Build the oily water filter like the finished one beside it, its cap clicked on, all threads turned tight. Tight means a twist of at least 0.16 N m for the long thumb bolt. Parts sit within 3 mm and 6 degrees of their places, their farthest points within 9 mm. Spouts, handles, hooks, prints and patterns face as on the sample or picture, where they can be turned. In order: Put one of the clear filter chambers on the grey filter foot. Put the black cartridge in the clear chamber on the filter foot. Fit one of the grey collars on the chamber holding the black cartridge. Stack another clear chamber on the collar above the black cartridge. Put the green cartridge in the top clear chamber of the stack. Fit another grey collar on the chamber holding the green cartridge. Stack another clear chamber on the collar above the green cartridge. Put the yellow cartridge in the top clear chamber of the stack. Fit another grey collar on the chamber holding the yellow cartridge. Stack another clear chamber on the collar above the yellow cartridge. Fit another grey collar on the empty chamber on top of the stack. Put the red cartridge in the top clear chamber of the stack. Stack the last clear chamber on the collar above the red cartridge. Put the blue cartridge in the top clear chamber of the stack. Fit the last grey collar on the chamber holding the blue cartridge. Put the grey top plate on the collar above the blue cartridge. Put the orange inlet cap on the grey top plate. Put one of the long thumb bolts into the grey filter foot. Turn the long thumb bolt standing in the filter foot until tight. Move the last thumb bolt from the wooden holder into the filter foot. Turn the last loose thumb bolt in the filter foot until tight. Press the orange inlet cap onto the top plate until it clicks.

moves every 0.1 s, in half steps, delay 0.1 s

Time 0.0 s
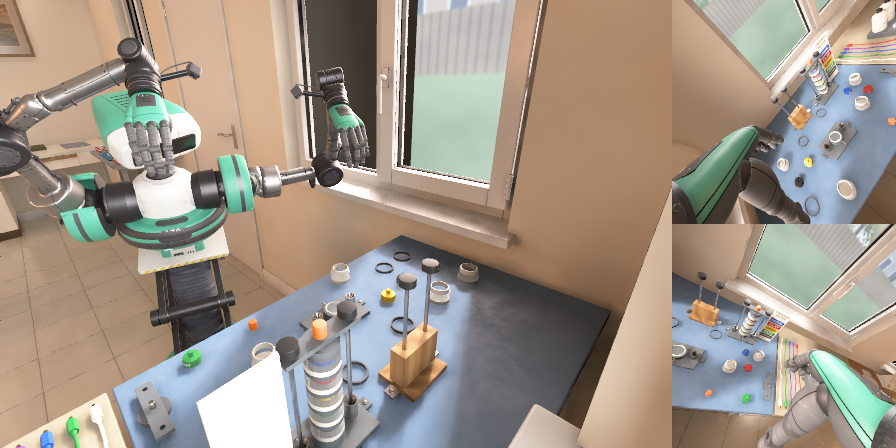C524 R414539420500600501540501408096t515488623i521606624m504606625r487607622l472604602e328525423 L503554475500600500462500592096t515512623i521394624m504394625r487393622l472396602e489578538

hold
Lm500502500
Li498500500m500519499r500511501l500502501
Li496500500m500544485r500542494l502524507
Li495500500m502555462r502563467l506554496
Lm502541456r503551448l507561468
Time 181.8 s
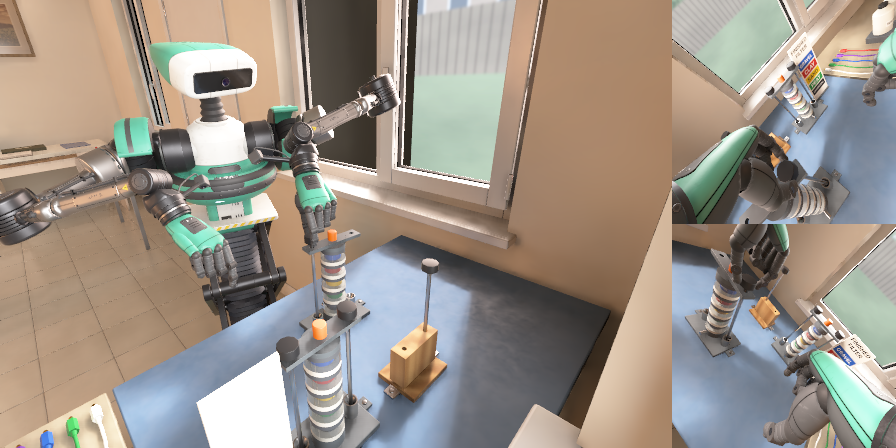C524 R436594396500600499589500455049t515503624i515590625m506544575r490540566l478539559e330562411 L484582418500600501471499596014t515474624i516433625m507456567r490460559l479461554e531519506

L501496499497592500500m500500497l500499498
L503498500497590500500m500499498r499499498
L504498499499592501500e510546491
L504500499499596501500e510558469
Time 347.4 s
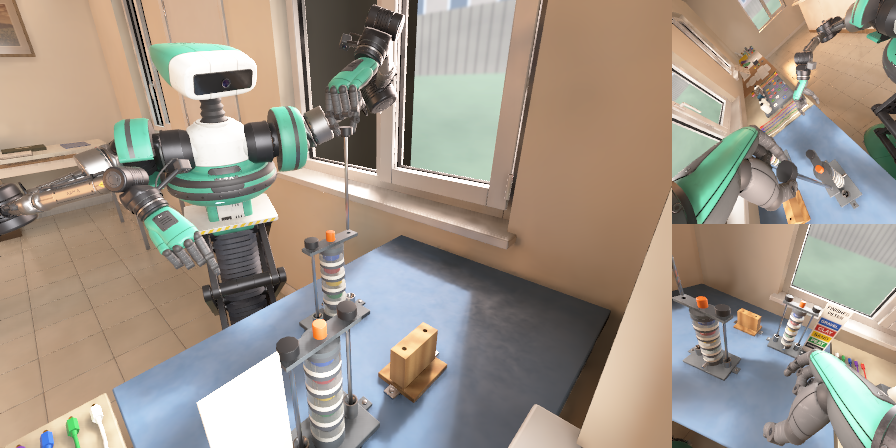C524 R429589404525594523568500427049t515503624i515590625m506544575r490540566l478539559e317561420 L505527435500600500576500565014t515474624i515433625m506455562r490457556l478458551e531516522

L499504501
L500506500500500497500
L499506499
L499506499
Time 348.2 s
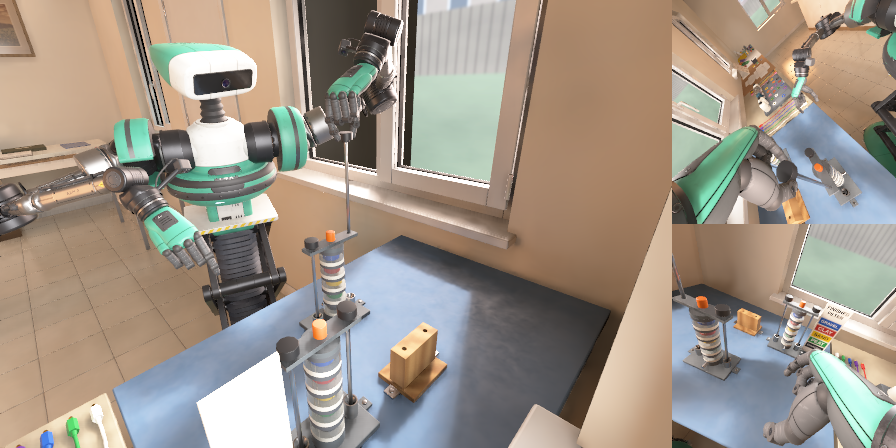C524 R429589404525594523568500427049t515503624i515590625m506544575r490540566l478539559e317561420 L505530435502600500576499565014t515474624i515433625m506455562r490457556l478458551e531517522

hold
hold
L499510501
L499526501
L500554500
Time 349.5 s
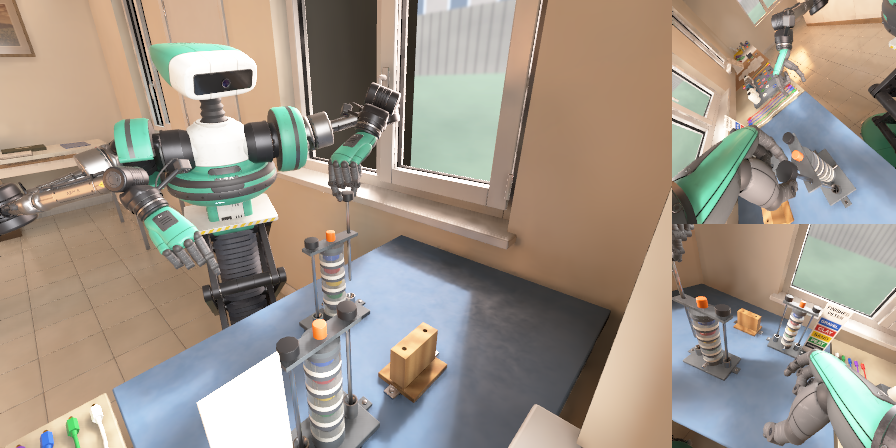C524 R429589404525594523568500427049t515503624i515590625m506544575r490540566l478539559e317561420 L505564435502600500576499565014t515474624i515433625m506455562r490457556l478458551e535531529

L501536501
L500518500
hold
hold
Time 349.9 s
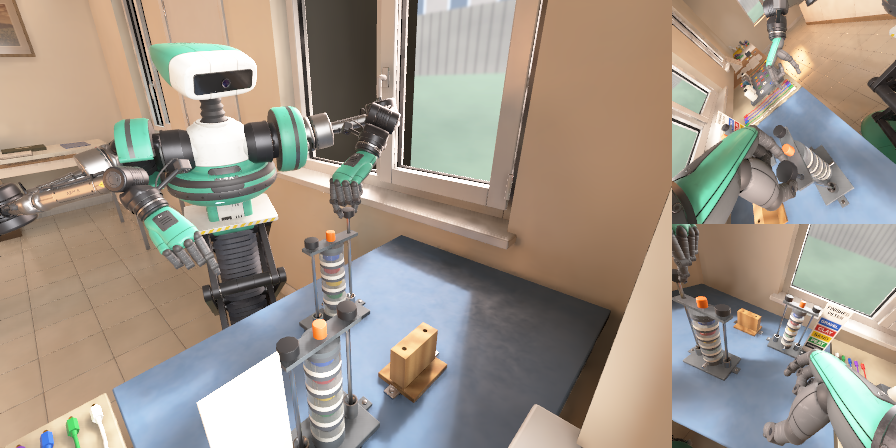C524 R429589404525594522568500427049t515503624i515590625m506544575r490540566l478539559e317561420 L505575435501600500576499565014t515474624i515433625m506455562r490457556l478458551e536534530

hold
hold
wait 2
L499516501
L499532501
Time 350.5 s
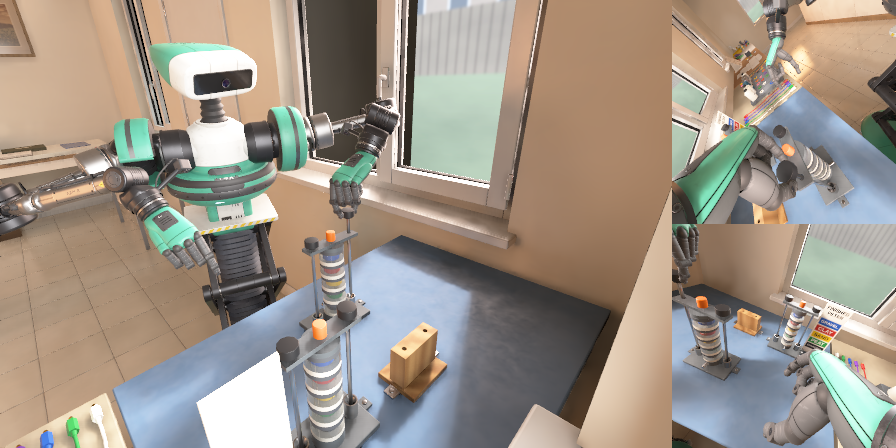C524 R429589404525594523568500427049t515503624i515590625m506544575r490540566l478539559e317561420 L505575435502600500576499565014t515474624i515433625m506455562r490457556l478458551e536534530

L501536501
L501528501
L500522500
L499516501e503514503
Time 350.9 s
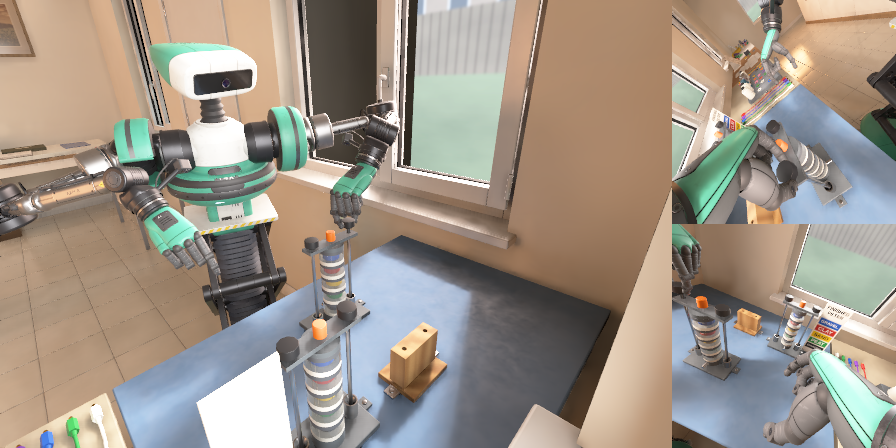C524 R429589404525594523568500427049t515503624i515590625m506544575r490540566l478539559e317561420 L505582435502600500576499565014t515474624i515433625m506455562r490457556l478458551e536535530

Le501510501
L501504501
hold
hold
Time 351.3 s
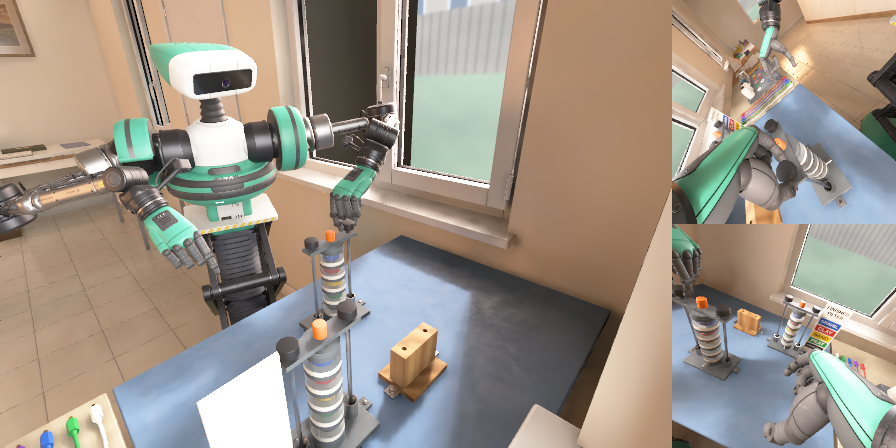C524 R429589404525594522568499427049t515503624i515590625m506544575r490540566l478539559e317560420 L505583435502600500576499565014t515473624i515433625m506455562r490457556l478458551e536537531

hold
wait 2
L500504500500530500500
L500506500501562501500
L501506499503592500500
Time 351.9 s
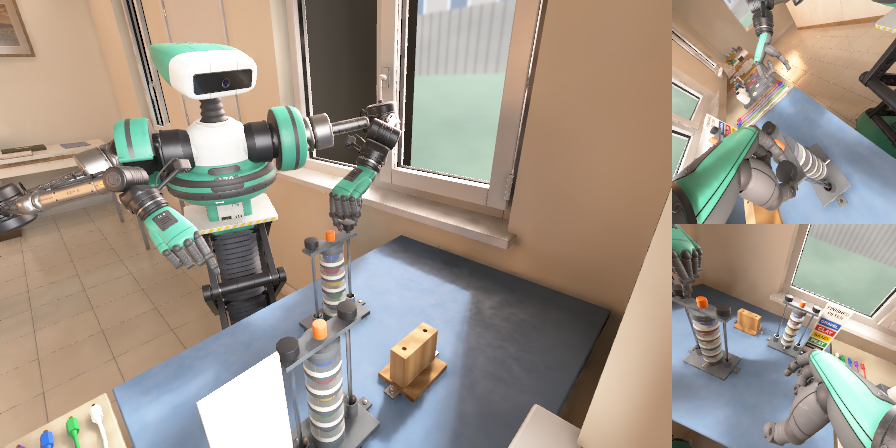C524 R429589404525594522568499427049t515503624i515590625m506544575r490540566l478539559e317560420 L505583435502600499584499554014t516473624i515433625m506455562r490457556l478458551e536536529

L501506499503610500500
L501508499501622501500
L501508499503624503500
L501508499501624501500
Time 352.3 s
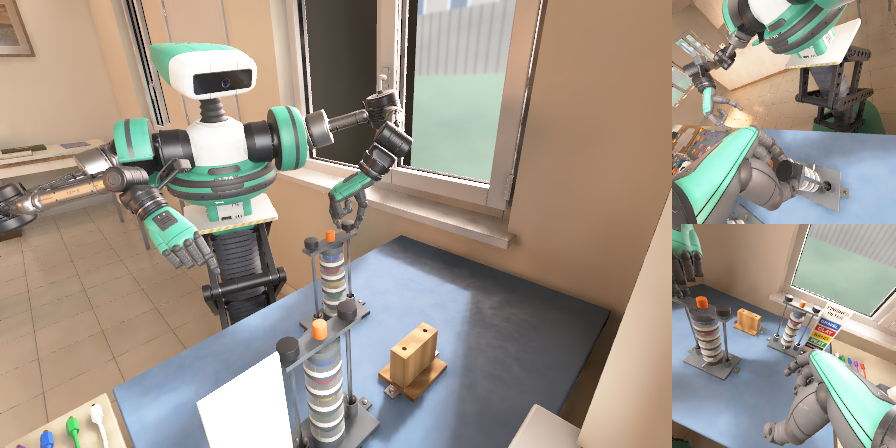C524 R429589404525594522568499427049t515503624i515590625m506544575r490540566l478539559e317560420 L505582435501600499598499480014t516473624i515433625m506455562r490457556l478458551e535528511

L500508497501624501500e464476403
L500508497501626499500
L500508497501622499500
L500508497503606500500
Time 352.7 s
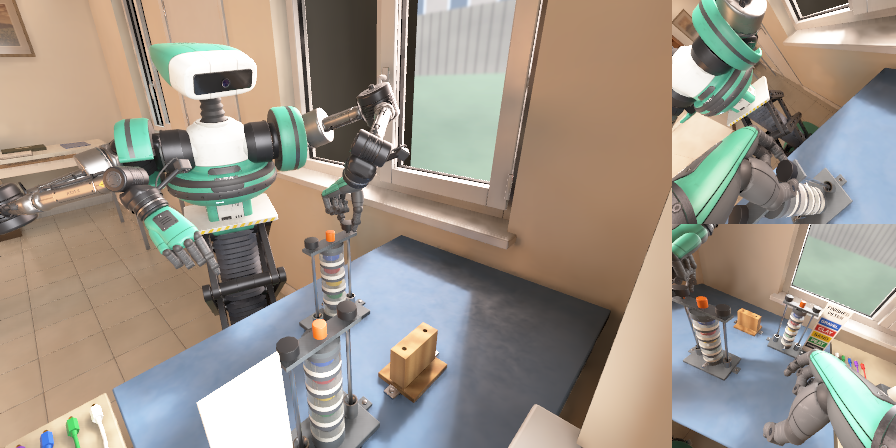C524 R429589404525594522568499427049t515503624i515590625m506544575r490540566l478539559e317561420 L505582435500600499548499412014t517473624i515433625m506455562r490457556l478458551e528523492

L500508497503582500500
L499504499500548500500t499479494
L499502499500520500500
L499500499
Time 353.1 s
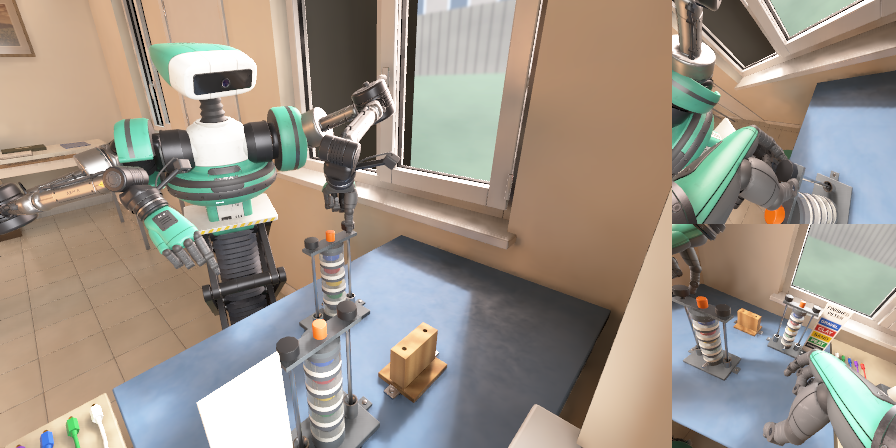C524 R429589404525594522568499427049t515503624i515590625m506544575r490540566l478539559e317561420 L505582435500600499502499400014t517473624i515433625m506455562r490457556l478458551e525521486

L499498499
L499496499
hold
L499498499
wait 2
L499494499t499480493
L499490499
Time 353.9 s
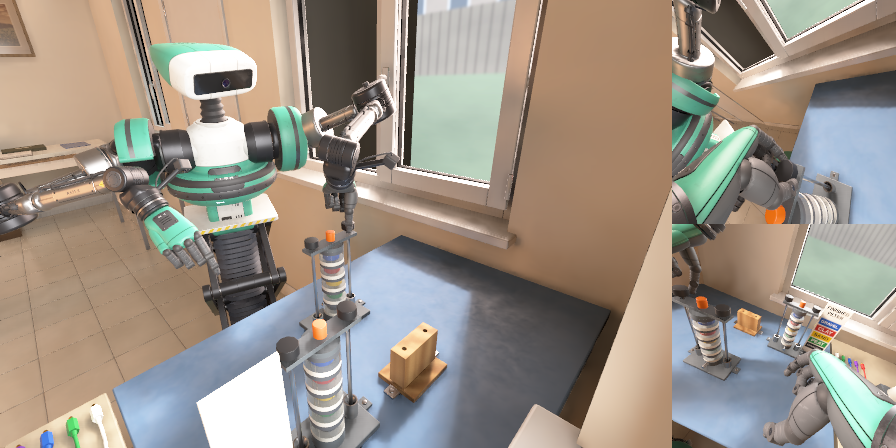C524 R429589404525594522568499427049t515503624i515590625m506544575r490540566l478539559e317560420 L505582435500600500501500400014t516473624i515433625m506455562r490457556l478458551e525520486

hold
hold
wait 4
Lt499485496i503517495
Lt500495499i501506499
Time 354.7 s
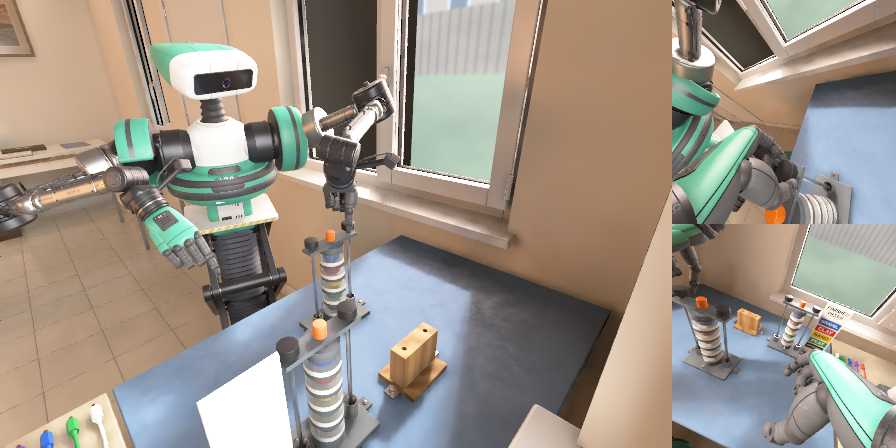C524 R430589404525594522568500427049t515503624i515590625m506544575r490540566l478539559e317560420 L505582434500600500501500400014t516473624i515432625m506455562r490457556l478458551e524520486

L499492499500498500500t500501500i500499500
Lt500501500i500499500
L499496501500494500500t500502500i500499500
L499498501500470500500t500503500i500499500
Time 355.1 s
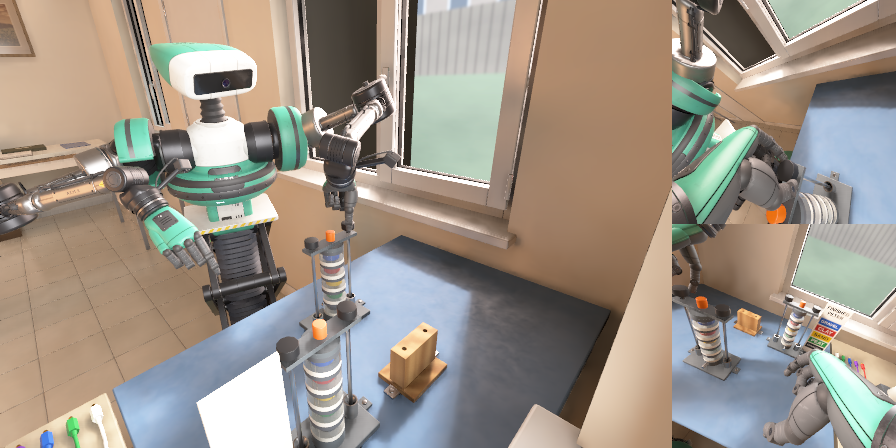C524 R429589404525594522568500427049t515503624i515590625m506544575r490540566l478539559e317560420 L505581434500600500502500400017t516474624i515430626m506455562r490457556l478458551e524520486

L499500501500440500500t500506500i500496500m500501502r500501501l500501501
L501502501500408500500m500501506r500501502l500500503
L503502503500388500500t499504500m500501508r500501505l500501504
L500500503500378500500m500501507r501503505l501502506
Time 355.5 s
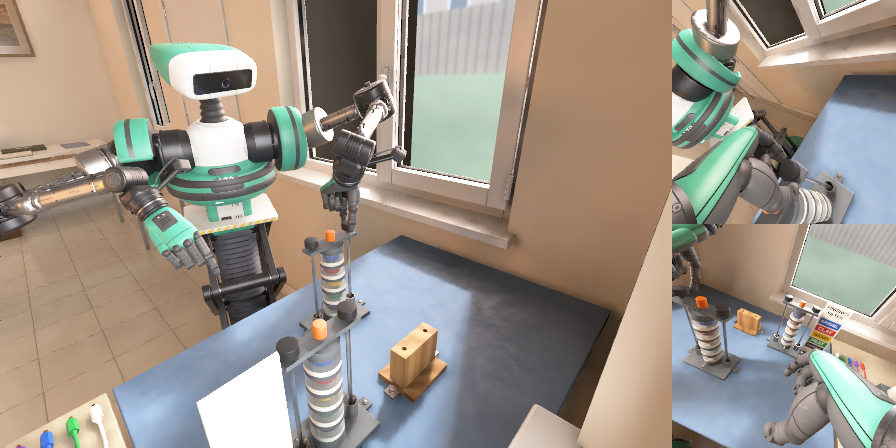C524 R429589403525594523568500427049t515503624i515590625m506544575r490540566l478539559e317561420 L505581434500600500530500405022t516478624i515427626m506456563r490457556l478458551e526521489

L500500503500376500500m500500506r500502506l501502503
L500498503500376500500r500501505l501500502
L500500503500376500500l500500502
L500500503499376501500m500500501r500500502
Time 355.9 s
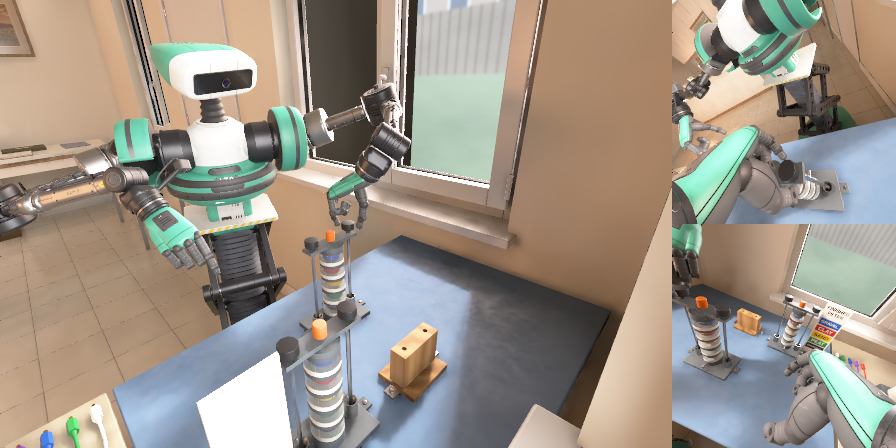C524 R429589404525594523568500427049t515503624i515590625m506544575r490540566l478539559e317561420 L505581435501600500596499471025t515481624i515425626m506457573r490460564l478460557e533524504

L501500501499376501500
L499498501499380501500r500500501
L497498500499386501500l501501501
L497498500497390500500
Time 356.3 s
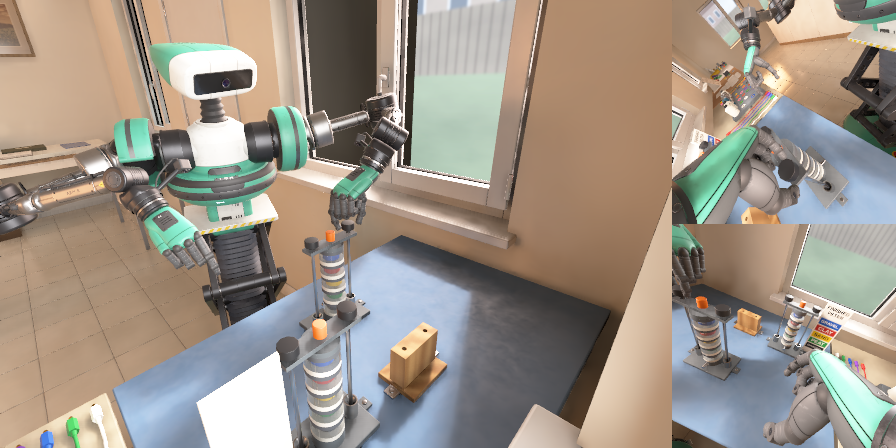C524 R429589404525594523568500427049t515503624i515590625m506544575r490540566l478539559e317561420 L505582435500600501589499546025t515481624i515425626m506457574r490460566l478460559e535531527

L497498500500392500500
L497498500500394500500
L497500500500394500500
L497502500500392500500e504474480
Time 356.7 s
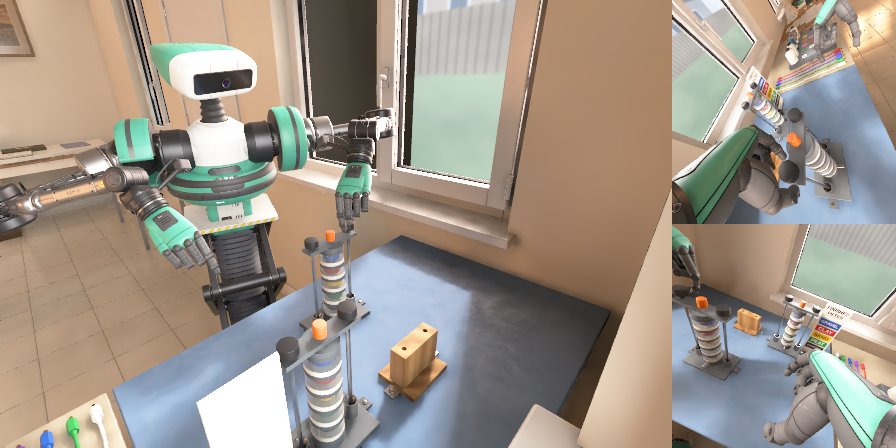C524 R429589404525594523568500427049t515503624i515590625m506544575r490540566l478539559e317561420 L505582435500600501522499598025t515481624i515425626m506457574r490460566l479461560e535542538

L499502501501392499500
L500504500503392500500
L501502499501386499500e484382399
L500504500503380500500
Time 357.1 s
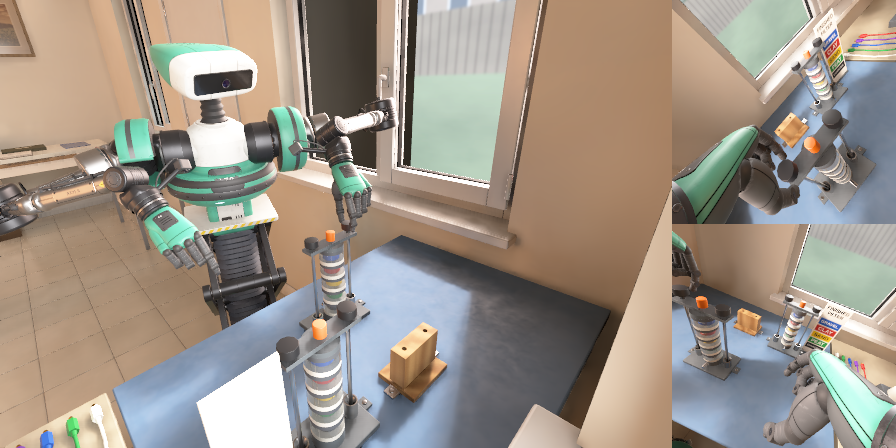C524 R429589404525594522568500427049t515503624i515590625m506544575r490540566l478539559e317561420 L505582435499600500448500585025t515481624i515425626m506457574r490460566l479461560e535531531

L499502499504376499500
L499502499504376499500
L499502499503392497500
L499502501503414497500e468482426
